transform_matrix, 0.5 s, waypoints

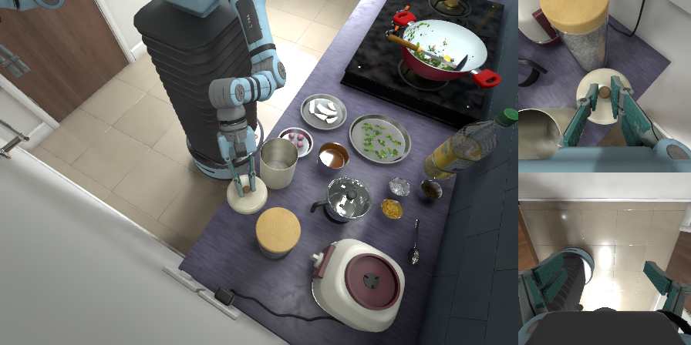R 521 -387 156, 0 0 -100, 0 -100 0, 120. L 492 503 141, 43 43 -80, 71 -71 0, 20. Camera 691 658 715, -39 -23 -89, -50 87 0
right matrix: 1.000 0.000 0.000 0.521 0.000 -1.000 -0.001 -0.387 0.000 0.001 -1.000 0.156; gripper: 0.120
left matrix: 0.562 0.707 0.430 0.492 0.564 -0.708 0.426 0.503 0.605 0.003 -0.796 0.141; gripper: 0.020

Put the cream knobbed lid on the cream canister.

right matrix: 1.000 0.000 0.000 0.521 0.000 -1.000 0.000 -0.387 0.000 0.000 -1.000 0.156
left matrix: 0.528 0.744 0.410 0.444 0.590 -0.669 0.453 0.517 0.611 0.003 -0.792 0.209; gripper: 0.012
